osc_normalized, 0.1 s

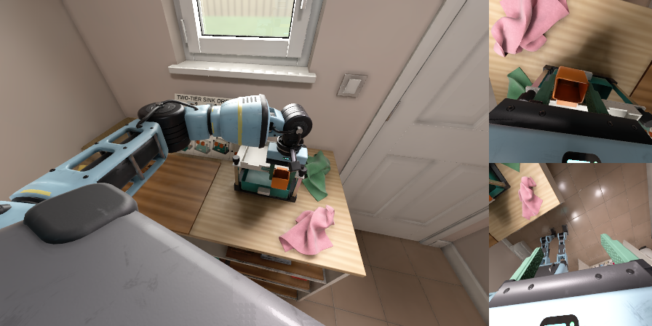R 350 -289 458, 1 1 -100, 0 -100 -1, 110. L 528 95 165, -3 1 -100, -22 98 1, 53. Base. Head 27 44. Camera 151 38 583, 64 33 -70, 46 -89 0

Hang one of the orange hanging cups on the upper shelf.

[0.000, 0.000, 0.000, 0.000, 0.000, 0.000, -1.00, -0.001, 0.000, -0.012, 0.000, 0.000, 0.000, 0.20, 0.000, 0.000, 0.000, 0.000, 0.000]
